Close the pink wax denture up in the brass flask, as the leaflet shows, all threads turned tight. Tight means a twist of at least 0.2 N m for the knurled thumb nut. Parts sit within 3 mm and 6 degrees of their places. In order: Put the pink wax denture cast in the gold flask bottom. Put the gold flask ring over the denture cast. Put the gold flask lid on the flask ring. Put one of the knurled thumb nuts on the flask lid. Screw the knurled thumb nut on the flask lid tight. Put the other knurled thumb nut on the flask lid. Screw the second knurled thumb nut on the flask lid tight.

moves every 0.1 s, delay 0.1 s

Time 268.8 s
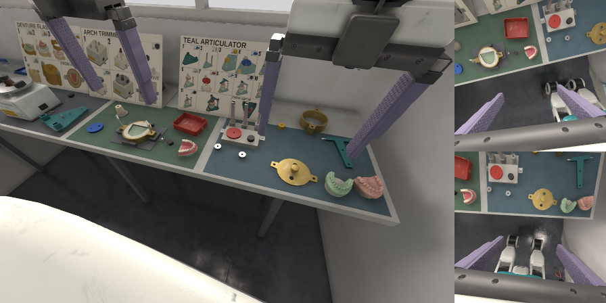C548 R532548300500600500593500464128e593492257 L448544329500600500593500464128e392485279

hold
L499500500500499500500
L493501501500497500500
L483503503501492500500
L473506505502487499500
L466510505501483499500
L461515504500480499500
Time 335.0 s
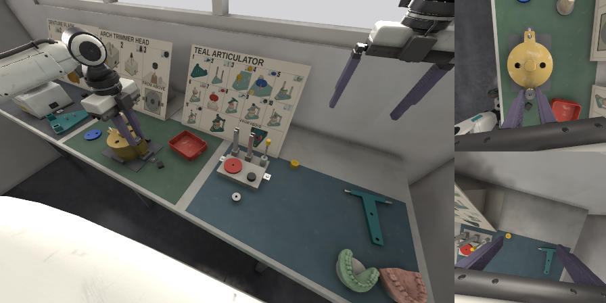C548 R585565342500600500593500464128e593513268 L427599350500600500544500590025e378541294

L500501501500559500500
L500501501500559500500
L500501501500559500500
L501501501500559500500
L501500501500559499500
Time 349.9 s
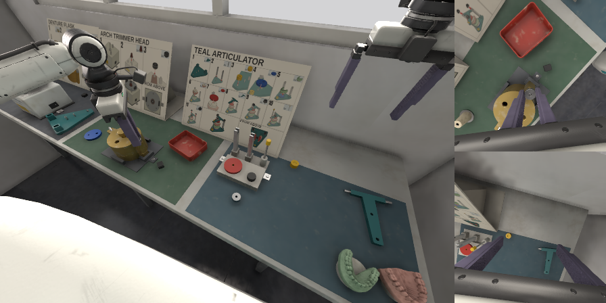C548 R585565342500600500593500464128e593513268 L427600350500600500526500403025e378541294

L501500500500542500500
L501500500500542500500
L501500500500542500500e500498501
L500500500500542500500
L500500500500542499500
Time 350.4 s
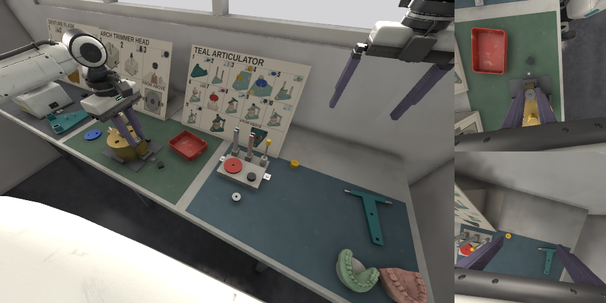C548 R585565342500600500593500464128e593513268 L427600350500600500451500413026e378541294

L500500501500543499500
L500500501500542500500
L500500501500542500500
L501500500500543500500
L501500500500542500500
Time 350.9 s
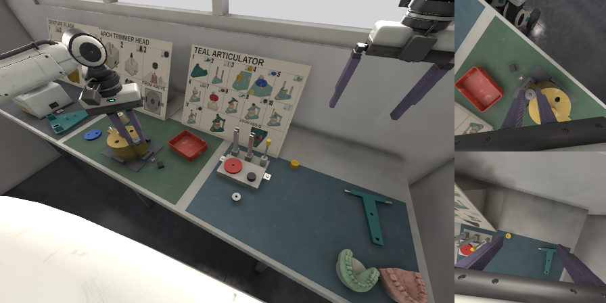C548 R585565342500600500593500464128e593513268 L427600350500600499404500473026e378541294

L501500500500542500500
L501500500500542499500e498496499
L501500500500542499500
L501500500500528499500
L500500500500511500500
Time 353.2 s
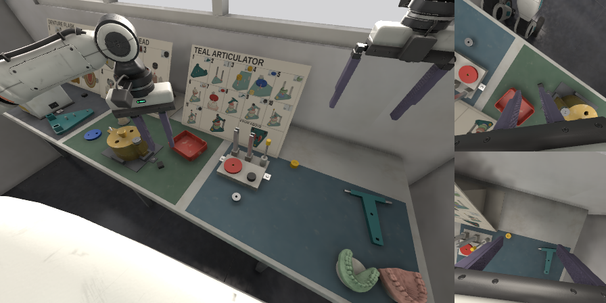C548 R585565342500600500593500464128e593513268 L456592335500600500406499465042e389542306

L546507477499451499500
L546508477499451499500
L547509476500452500500
L548510476500452500500e543505520
L549512476500452499500e546505517
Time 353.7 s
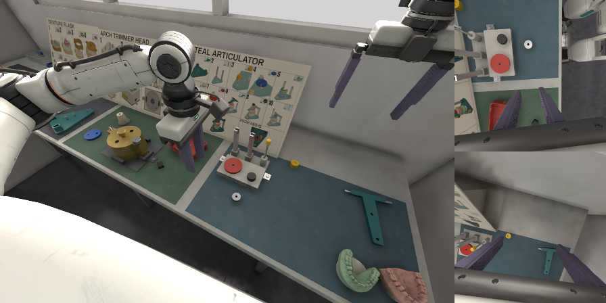C548 R585565342500600500593500464128e593513268 L481596322499600500470500405042e409545320

L549516475500454499500
L544519477500459500500
L532521484500470499500
L519521491500481499500
L508512496499491499500
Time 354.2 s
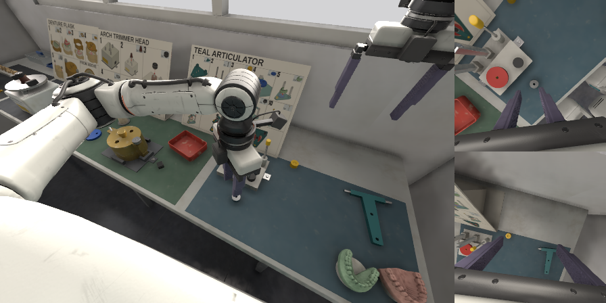C548 R585566342500600500593500464128e593513268 L505605310499600500545501411042e433550326

L502503499
hold
hold
L500506500
L500513499
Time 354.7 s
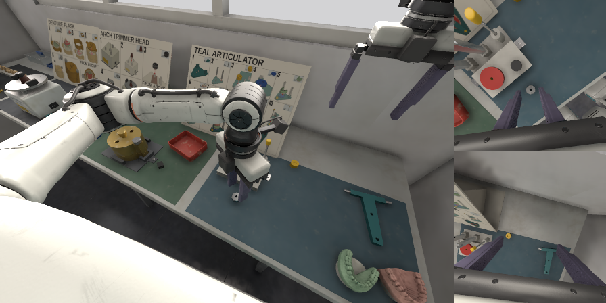C548 R585565342500600500593500464128e593513268 L507608309500600499552499415042e434552326

L499517499
L499518499501500500500
L500516500
L500512500
L500506500
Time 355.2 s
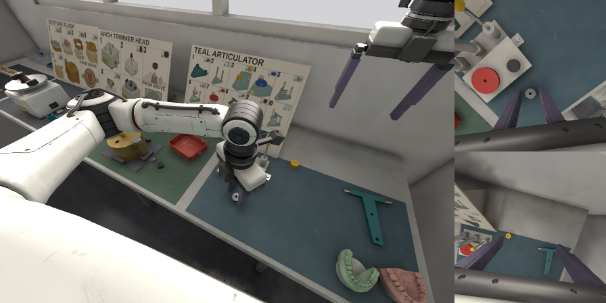C548 R585565342500600500593500464128e593513268 L507616309500600500552500415042e434556325

hold
hold
L500500500500500500460
L500500500500500500460
L500500500500500500460
L500500500500500500472
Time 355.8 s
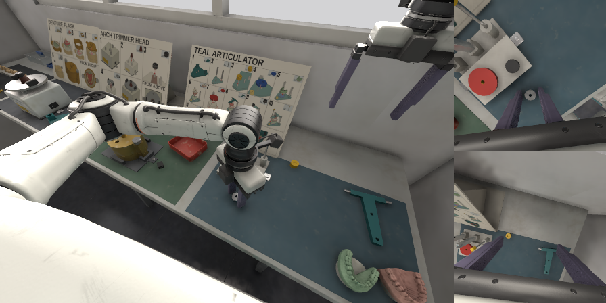C548 R585565342500600500593500464128e593513268 L507618309500600500552500415028e434557324

L499497500500499500500
L496485502500494500500
L490472505500486500500
L475466512500475500500
L460467520499464500500e459480495
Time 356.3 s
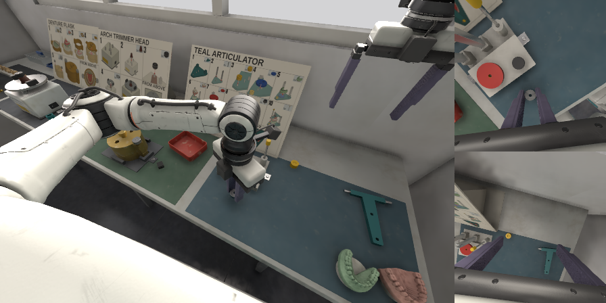C548 R585566342500600500593500464128e593513268 L505612310500600500561500420026e432554325

L451472525499457500500
L447477527499454501500
L446481527499451501500
L445484527500449501500
L446487527500449501500
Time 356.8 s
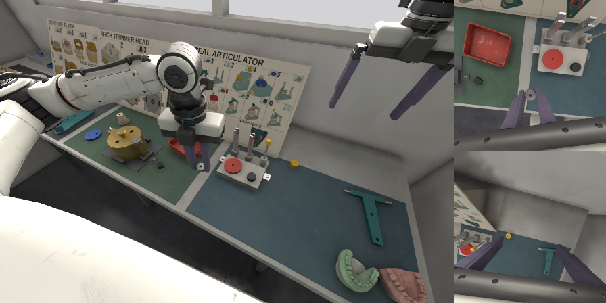C548 R585566342500600500593500464128e593513268 L479597323501600499599499489026e405546318

L447488527500448501500
L447490527500448501500
L446491527500448501500
L446492528500448501500
L446494528500448501500
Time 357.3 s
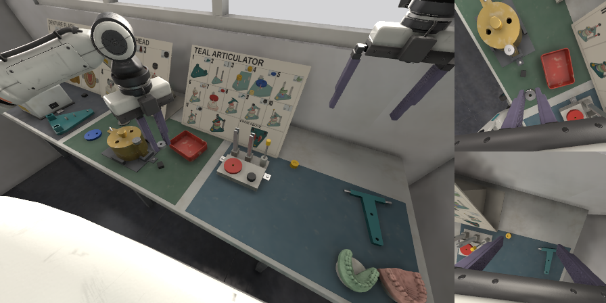C548 R585566342500600500593500464128e593513268 L450591338501600499564500577026e385542303

L445495528501449501500
L444496528501450501500
L444497529501452501500
L444499529500454501500
L446503528500459501500
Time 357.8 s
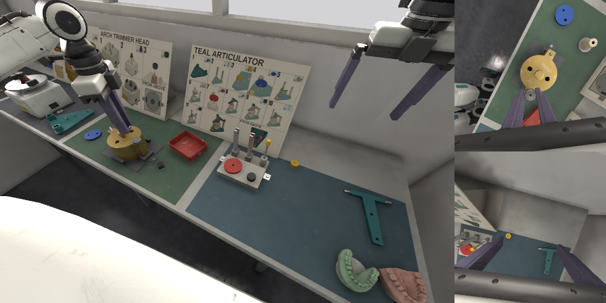C548 R585566342500600500593500464128e593513268 L419588353501600499474501596026e378540294

L451508525501465501500
L467514517501476501500
L483517509501487501500
L494511504501495501500
hold
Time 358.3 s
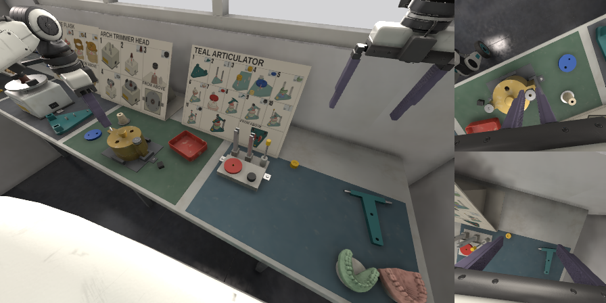C548 R585566342500600500593500464128e594513268 L398594364501600499426501567026e378540294

hold
L501500500500500500500
hold
L501501501500496500500
L501503501500490500500e499497501
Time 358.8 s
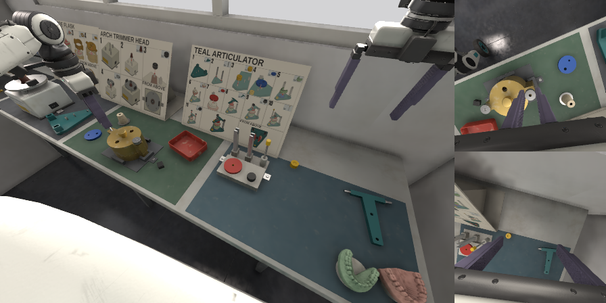C548 R585566342500600500593500464128e593513268 L398595364500600500425500566026e377540293

L500504501500489500500
L500504500
L500505500
L500505500
L500505500
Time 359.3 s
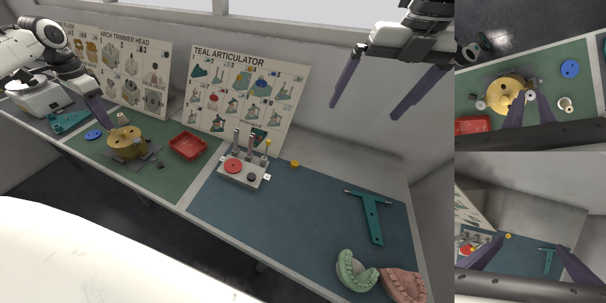C548 R585566342500600500593500464128e593513268 L398597365500600500418500557026e377540293

L500506500
L500505500
L500505500
L500504500
hold
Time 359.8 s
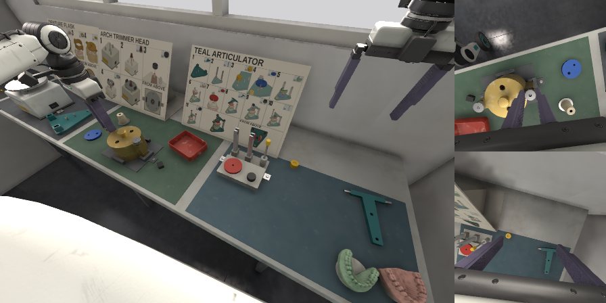C548 R585566342500600500593500464128e593513268 L398599365500600500418500557025e377540293

hold
L499503500500524500500
L499503500500549500500
L499503500500558501500
L499503499500559501500
L500503499500560500500
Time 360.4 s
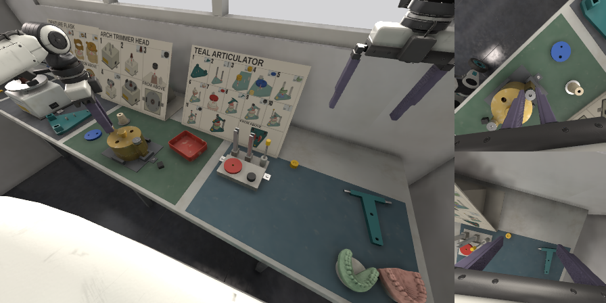C548 R585566342500600500593500464128e593513268 L398599365500600500461500592025e377541293

L500503499499560500500
L500503499499559501500
L500503499500559501500
L500503498499560500500
L500503498499560500500e499498500
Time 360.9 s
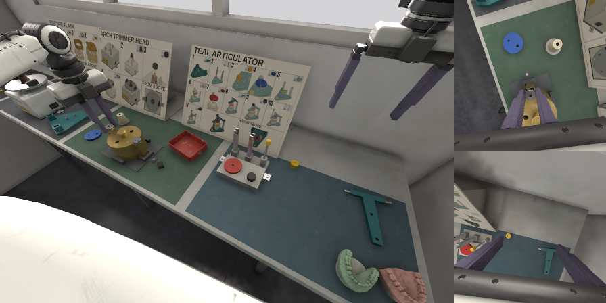C548 R585566342500600500593500464128e593513268 L398599365500600501565499576025e377541293

L499503498499559500500
L499503498499559500500
L499503498499560501500
L499503498500560501500
L499503498500559501500
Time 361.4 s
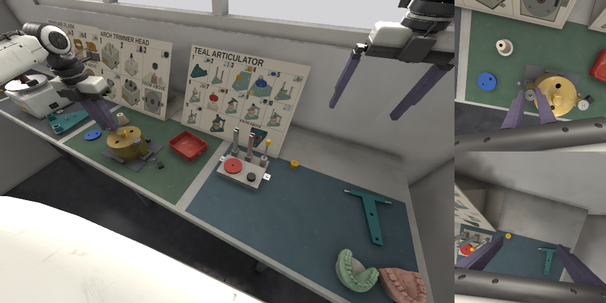C548 R585566342500600500593500464128e593513268 L398599365500600500597500475025e377541293

L498503498499559501500
L498503498499560501500
L498503498499560501500
L498503498499559501500e499497500
L498503499500559501500
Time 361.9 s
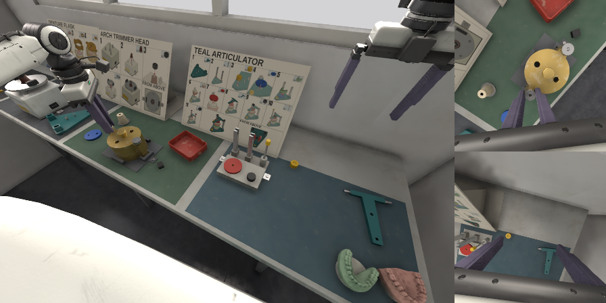C548 R585566342500600500593500464128e593513268 L398600365501600500521500402025e377541293

L498503499500559501500
L498503499500560501500
L498503499500560501500
L498503499500559500500
L498503499500559500500
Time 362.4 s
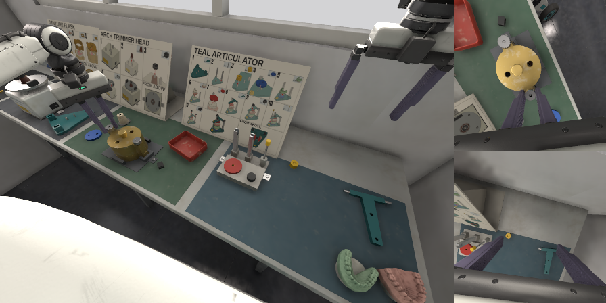C548 R585566342500600500593500464128e593513268 L398600365500600500422500438025e377541293

L498503500500555501500
L498503500500535501500
L499502500499513500500
hold
hold
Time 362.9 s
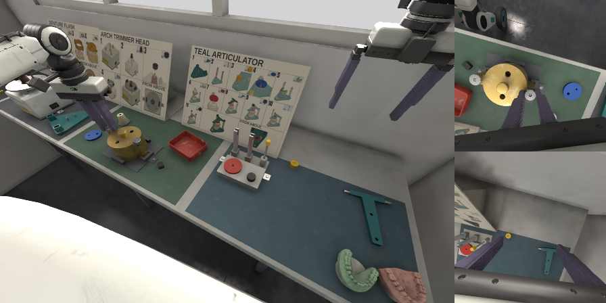C548 R585566342500600500593500464128e593513268 L398600365500600500400500507025e377541293

L500500500500500500500
hold
hold
hold
L500500500500500500510
L500500500500500500508
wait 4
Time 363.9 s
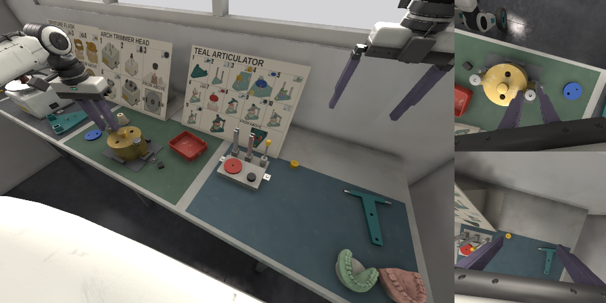C548 R585566342500600500593500464128e593513268 L398600365500600500400500507033e377541293

L500500500500499500500
L499501500500481500500
L499502500500457501500
L499501500500444501500
L500500500500442500500
L500500500500442500500
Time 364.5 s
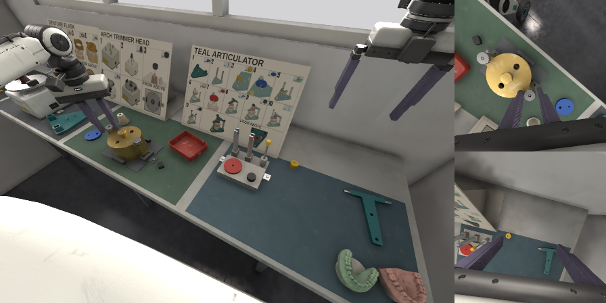C548 R585566342500600500593500464128e594513268 L398600365500600500410500456033e377541293

L500500500500441500500
L501499500500441500500
L500499500500441500500
L500500500500442500500
L500500500500442500500
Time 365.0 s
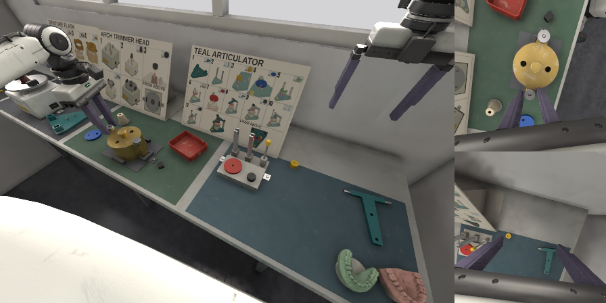C548 R585566342500600500593500464128e593513268 L398600365500600500500500400033e377542293

L501499500500441500500e499497500
L501499500500441500500
L500499501500442500500
L500500500500442500500
L500501500500441500500
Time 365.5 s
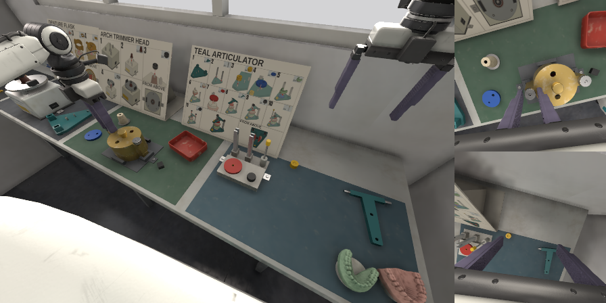C548 R585566342500600500593500464128e593513268 L398600365500600500589500454033e377541293

L500500500500441499500
L500500500500441499500
L500500500500442500500
L500500500500442500500
L500500500500441500500
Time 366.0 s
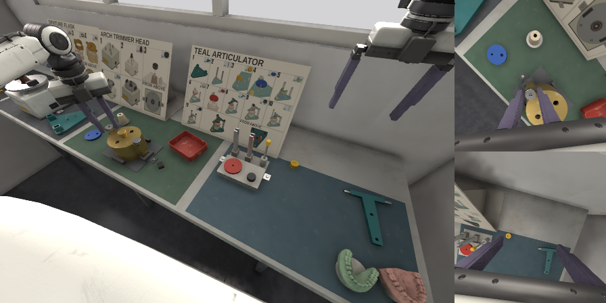C548 R585566342500600500593500464128e593513268 L398600365500600500581500559033e377542293

L500500500500441500500e499497500
L500500500500442500500
L500499500500442499500
L500500500500441499500
L500501500500441500500
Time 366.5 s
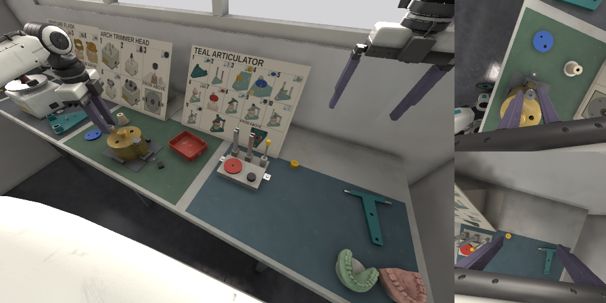C548 R585566342500600500593500464128e593513268 L398600365500600500484500599033e377541293

L500500500500443500500
L500500500500462500500
L500500500500485500500
L500500500500497500500
hold
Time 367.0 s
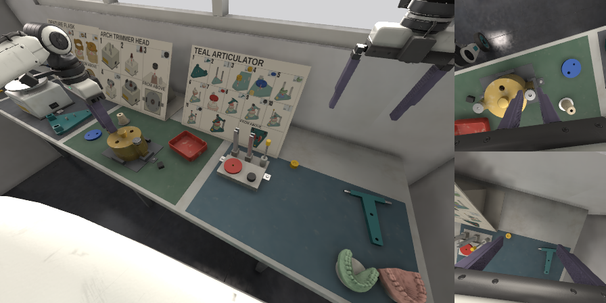C548 R585566342500600500593500464128e593513268 L398600365500600500418500557033e377542293

L500500500500500500467
hold
hold
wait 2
L500500500
L500500500500502500500
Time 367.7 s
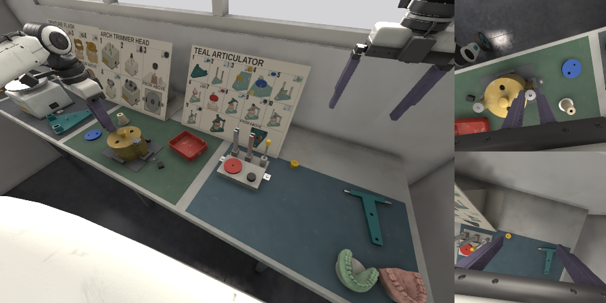C548 R585566342500600500593500464128e593513268 L398600365500600500418500557025e377542293

L500500500500520500500
L500500500500543500500
L500500500500556500500
L500500500500559500500
L500500500500559500500
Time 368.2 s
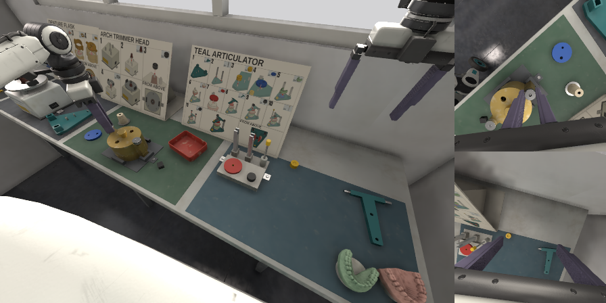C548 R585566342500600500593500464128e593513268 L398600365500600500459500591025e378542293

L500500500500558500500e499496500
L500500499500558500500
L500500499500559500500
L500500499500559500500
L500500499500559500500
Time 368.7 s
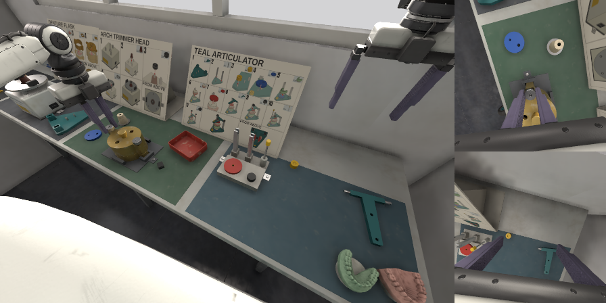C548 R585566342500600500593500464128e594513268 L398600365500600500563500578025e377541293

L500500499500559500500
L500500499500559500500
L500500499500558500500
L500500499500558500500
L500500499500559500500
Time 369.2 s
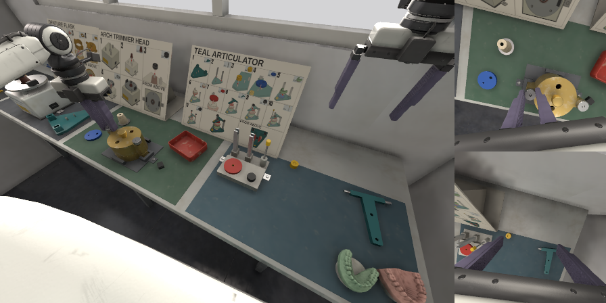C548 R585566342500600500593500464128e594513268 L398600365500600500598500478025e377542293

L499500499500559500500
L499500499500559500500
L499500499500558500500
L499500499500558500500e499497500
L499500499500559500500
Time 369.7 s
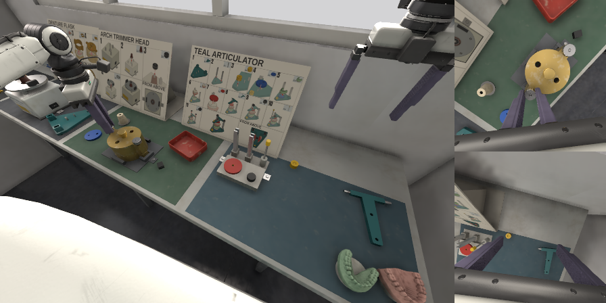C548 R585566342500600500593500464128e593513268 L398600365500600500524500403025e377542293

L499500499500559500500
L499500500500559500500
L499500500500558500500
L499500500500558500500
L499500500500559500500
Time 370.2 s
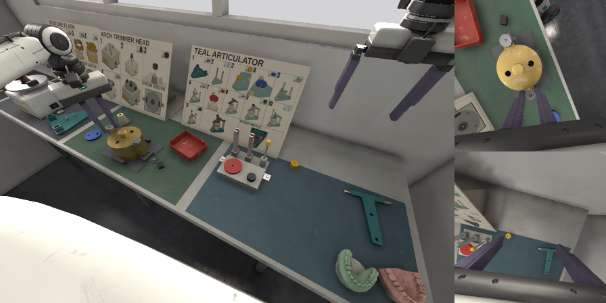C548 R585566342500600500593500464128e594513268 L398600365500600500424500435025e377542293

L499500500500557500500
L500500500500539500500
L500500500500516500500
hold
hold
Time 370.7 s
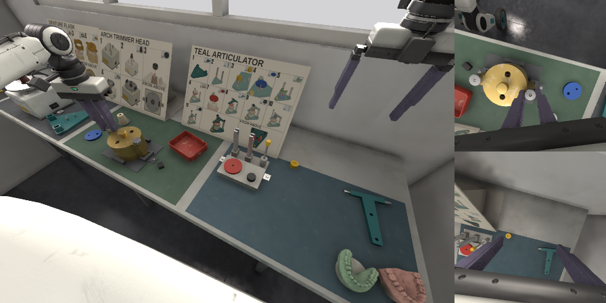C548 R585566342500600500593500464128e594513268 L398600365500600500400500508025e378542293

L500500500500500500510
L500500500500500500508
hold
hold
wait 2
L500500500500498500500
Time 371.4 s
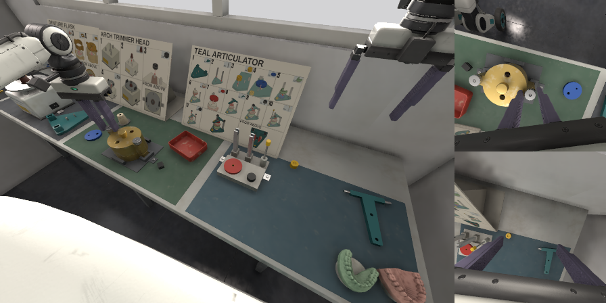C548 R585566342500600500593500464128e594513268 L398600365500600500400500509033e378542293

L500500500500480500500
L500500500500457500500e498496499
L500500500500444500500
L500499500500441500500
L500500500500441500500
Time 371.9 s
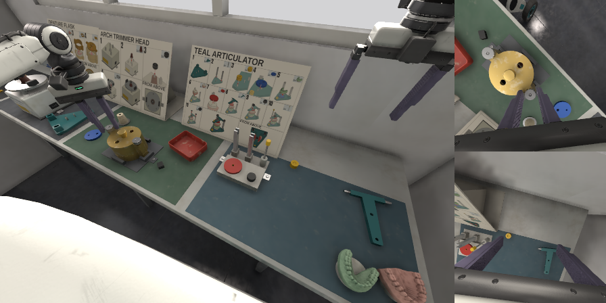C548 R585566342500600500593500464128e593513268 L398600365500600500416500446033e377541293

L500501500500442501500
L500500500500442501500
L500500500500441500500
L500500500500441500500
L500500500500441500500
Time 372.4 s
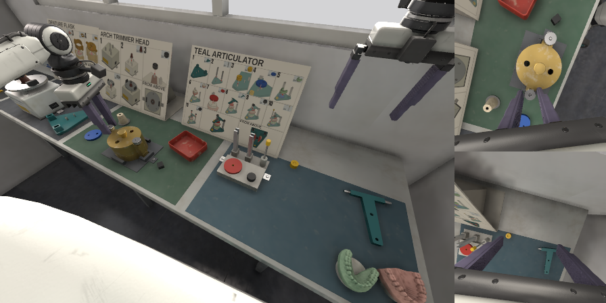C548 R585566342500600500593500464128e593513268 L398600365500600500510500401033e377541293

L500500500500441500500
L500500500500441500500
L500500500500442500500
L500500500500442500500e499497500
L500500500500441500500
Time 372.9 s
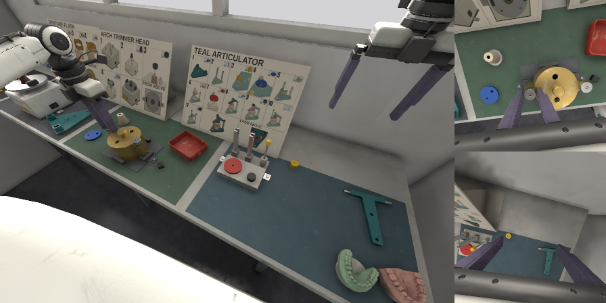C548 R585566342500600500593500464128e593513268 L398600365500600500593500464033e377542293

L500500500500441499500
L500501500500441499500
L500500500500441500500
L500500500500442500500
L500500500500442500500
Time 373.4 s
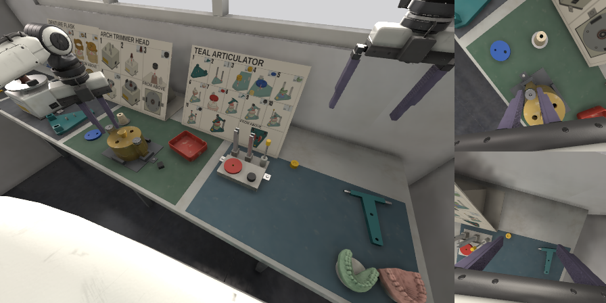C548 R585566342500600500593500464128e593513268 L398600365500600500573500568033e377542293

L500500500500441500500
L500500500500441500500
L500500500500441500500
L500500500500441500500
L500500500500442500500e499497499
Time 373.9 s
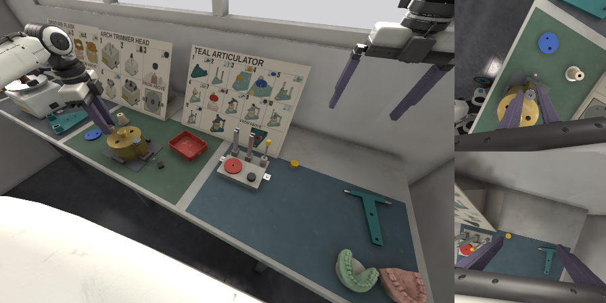C548 R585566342500600500593500464128e593513268 L398600365500600500472500596033e378542293

L500500500500443500500
L500499500500461500500
L500500500500485500500
hold
hold
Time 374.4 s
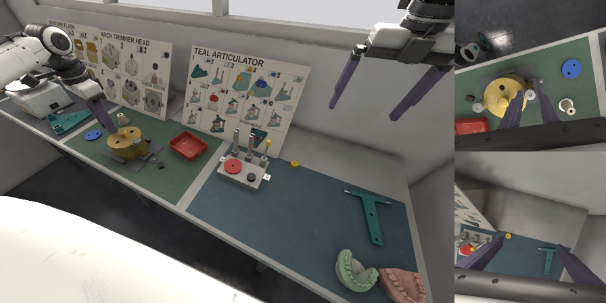C548 R585566342500600500593500464128e594513268 L398600365500600500418500557033e378542293

L500500500500500500467
hold
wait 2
L500500500
hold
L500500500500509500500
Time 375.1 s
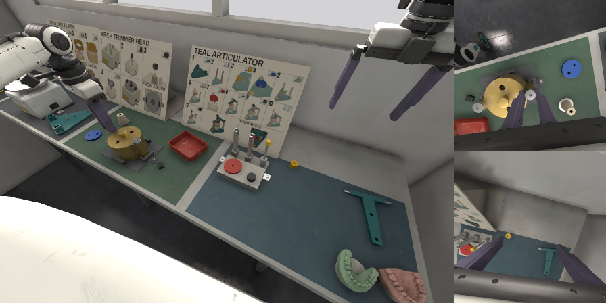C548 R585566342500600500593500464128e594513268 L398600365500600500418500557025e378542293

L500500500500532500500
L500500500500551500500
L500500500500558500500
L500500500500558500500
L500500500500558499500
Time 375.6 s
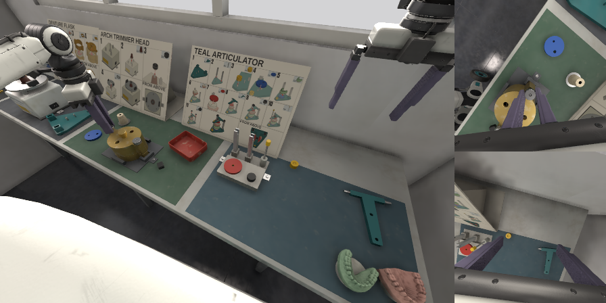C548 R585566342500600500593500464128e594513268 L398600365500600500480500598025e378542293

L500500500500559499500
L500500499500559500500
L500500499500559500500
L500500499500559500500e499497500
L500500499500559500500
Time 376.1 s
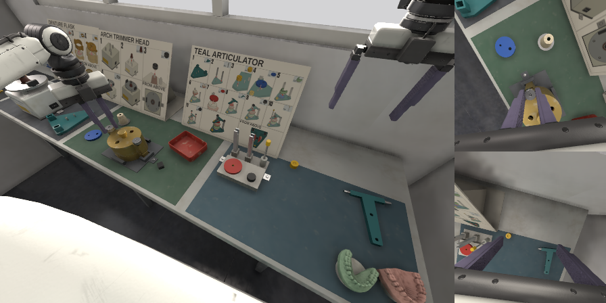C548 R585566342500600500593500464128e594513268 L398600365500600500578500562025e378542293

L500500499500559500500
L500500499500559500500
L500500499500559500500
L500500499500558500500
L500500499500558500500
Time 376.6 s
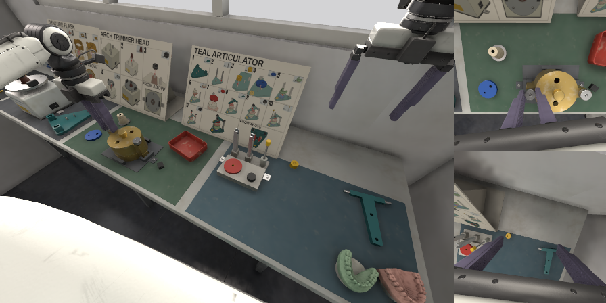C548 R585566342500600500593500464128e594513268 L398600365500600500590500457025e377542293

L500500499500559500500
L500500499500559500500
L500500499500559500500
L500500499500559500500e498496499
L500500499500559500500
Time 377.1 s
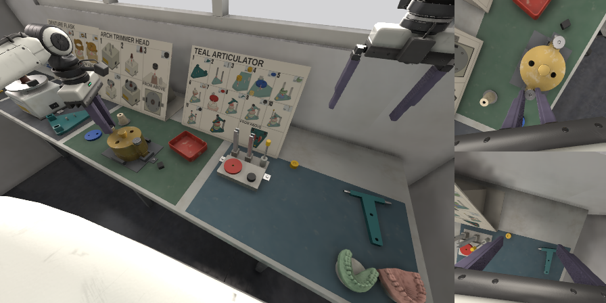C548 R585566342500600500593500464128e594513268 L398600365500600500502500400025e378542293

L500500500500559500500
L500500500500559500500
L500500500500558500500
L500500500500558500500
L500500500500559500500
